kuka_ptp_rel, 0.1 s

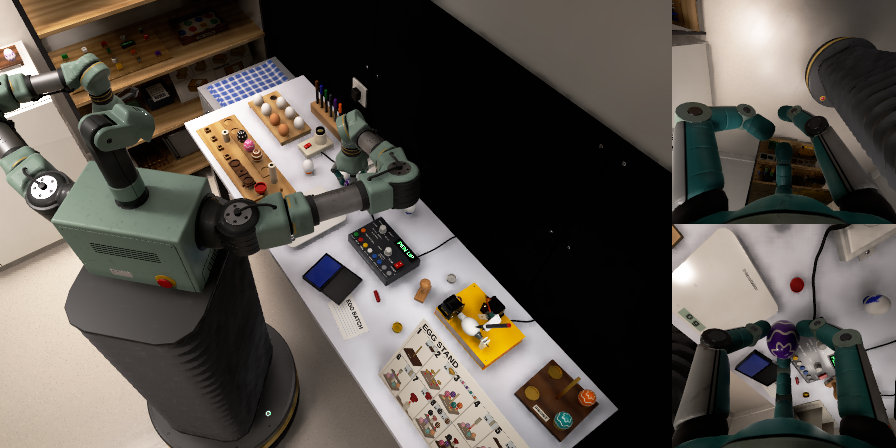R joints 93 65 -105 104 -120 92 -64, 458 -387 158, 0 0 -100, -25 -97 0, 34, tips 0 -26 146, 22 12 146, -21 12 146. L joints 103 61 -97 119 -118 110 -68, 419 301 267, 0 0 -100, -1 -100 0, 10, tips 0 0 147, 16 -10 109, -16 -10 108. Torso joints 393. Base. Camera -546 -538 1362, 57 11 -81, 19 -98 0

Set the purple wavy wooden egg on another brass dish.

R: GRIP(19.1)
L: GRIP(9.8)
SET_base({forward -17.0, left -17.0, turn_left -0.06})
